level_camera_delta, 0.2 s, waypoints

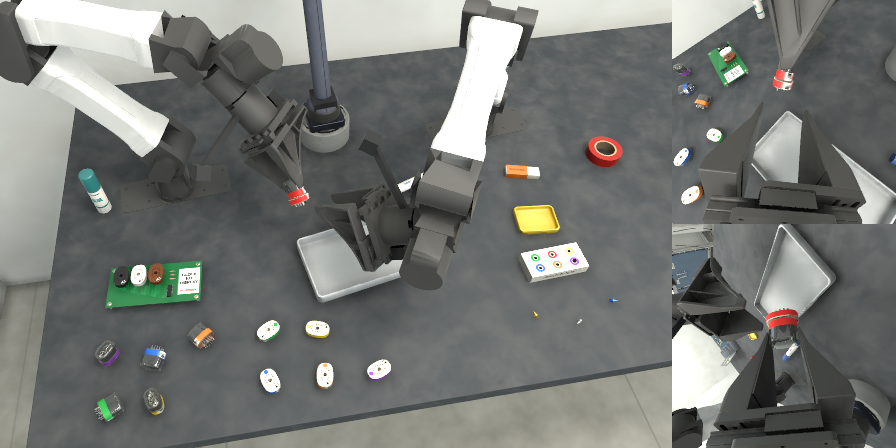R -75 676 563, 62 73 -28, -67 68 29, 30. L -13 682 527, -80 53 30, 52 35 78, 44. Camera 820, -1 81 58, 100 1 0

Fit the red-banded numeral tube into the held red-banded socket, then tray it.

R507502490508513502490 L539494508500486500500
